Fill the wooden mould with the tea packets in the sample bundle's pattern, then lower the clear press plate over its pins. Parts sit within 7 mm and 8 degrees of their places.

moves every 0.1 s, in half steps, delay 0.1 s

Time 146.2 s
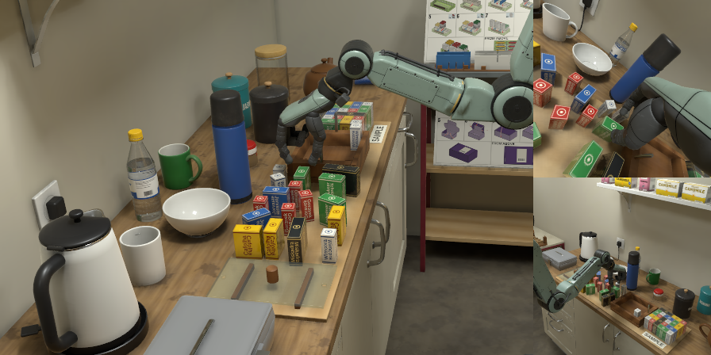C525 R506664632496600501404496527020t519529649i520584650m508552589r486549580e620633613

R501498501500500500500
R500500500
hold
R500508500
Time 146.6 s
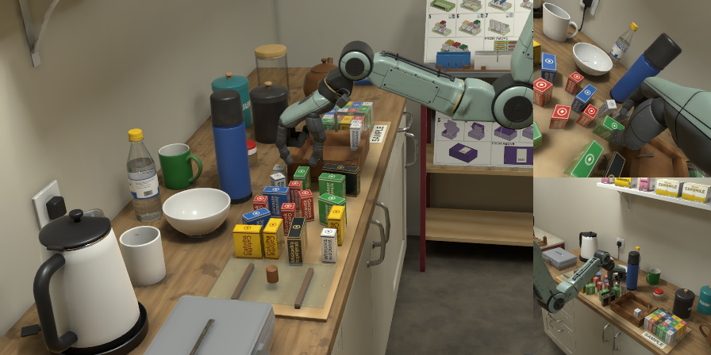C525 R506664632496600501404496527020t519529649i520584650m508552589r486549580e620633613

R500518500
R500526500
R500528500
R500522500t500503500i500496500
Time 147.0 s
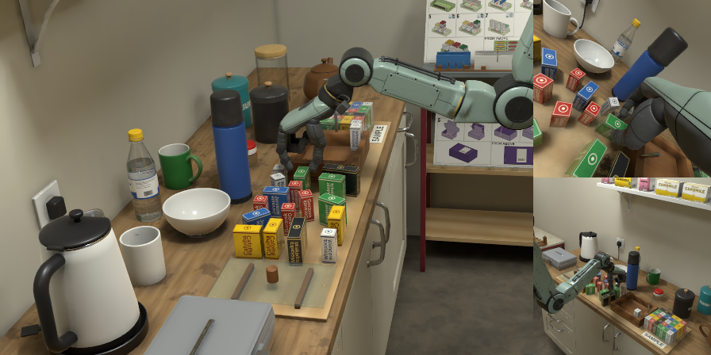C525 R506668632496600501404496527020t519529649i520584650m508552589r486549580e621633613

R500512500t500504500i500495500
R500504500t500504500i500495500
Rt500504500i501495500
Rt500504500i501495500
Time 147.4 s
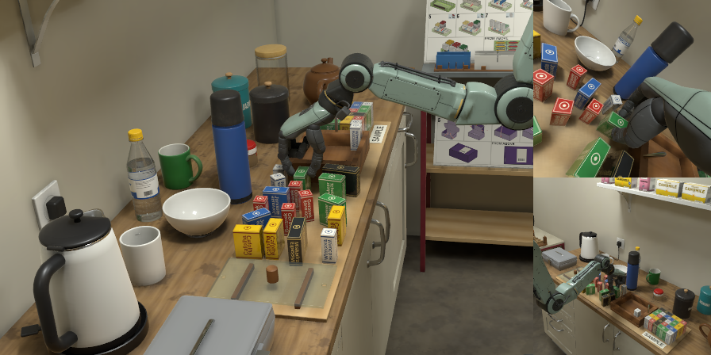C525 R506671632496600501404496527014t519533649i520579650m508552589r486549580e621633613

Rt500504500i501495500
Rt500502499i500497499
Rt501506498i501494498m500500497r500500497
Rt501507498i501493498m500500496
R500490500t501508498i501493498r500500496
